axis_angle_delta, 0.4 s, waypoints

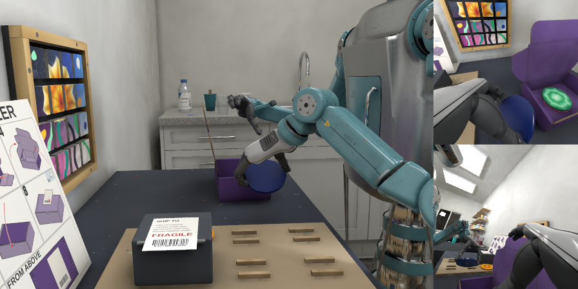R 395 -228 191, -11 85 -51, 53 48 69, 96, tips 15 -22 117, 21 115 118, 4 117 118. L 381 62 97, -8 -60 -80, -98 -12 18, 89, tips 15 12 123, 21 -92 126, 4 -92 125. Base. Camera 468 878 322, 2 -98 -18, -100 -2 -2

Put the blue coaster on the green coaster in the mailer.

right position: -0.7 4.2 1.5; rotation: 0.62 0.71 -0.34 15.7; thumb: 0.0 -0.3 -0.1; index: 0.0 0.3 -0.1; middle: 0.0 0.2 0.0
left position: 0.2 -1.3 2.1; rotation: -0.93 0.27 0.24 21.3; gripper: 7.4; thumb: 0.1 -3.2 0.5; index: -0.1 2.0 0.0; middle: 0.1 1.3 -0.1
base: 0.0 0.0 0.0
